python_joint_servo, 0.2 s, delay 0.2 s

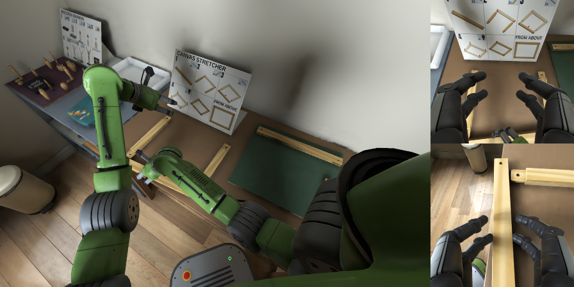R joints -33 -15 60 52 30 -72 94, 534 137 29, 42 45 -79, 73 -69 0, 46, tips 18 -31 147, 18 31 146, -18 24 146, -18 -23 146. L joints -10 12 63 52 62 -115 97, 650 -9 263, 41 -49 -77, -76 -64 0, 53, tips 18 35 146, 18 -35 146, -18 -34 146, -18 34 146. Torso joints 650. Base. Head -19 54. Camera 103 -22 727, 55 -19 -81, -32 -95 0
right.servo_j([-0.569, -0.257, 1.051, 0.914, 0.520, -1.251, 1.639])
right.gripper.move(0.046)
right.move_thumb(0.018, -0.031, 0.147)
right.move_index(0.018, 0.031, 0.146)
right.move_middle(-0.018, 0.024, 0.146)
right.move_ring(-0.018, -0.023, 0.146)
left.servo_j([-0.180, 0.201, 1.108, 0.908, 1.087, -2.006, 1.700])
left.gripper.move(0.053)
left.move_thumb(0.018, 0.035, 0.146)
left.move_index(0.018, -0.035, 0.146)
left.move_middle(-0.018, -0.034, 0.146)
left.move_ring(-0.018, 0.034, 0.146)
torso.move(0.650)
base.move(0.000, 0.000, 0.000)
head.move(-0.324, 0.946)

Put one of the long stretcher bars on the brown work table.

right.servo_j([-0.558, -0.358, 1.093, 0.985, 0.532, -1.268, 1.635])
right.move_index(0.018, 0.030, 0.147)
right.move_middle(-0.018, 0.008, 0.141)
right.move_ring(-0.018, -0.007, 0.141)
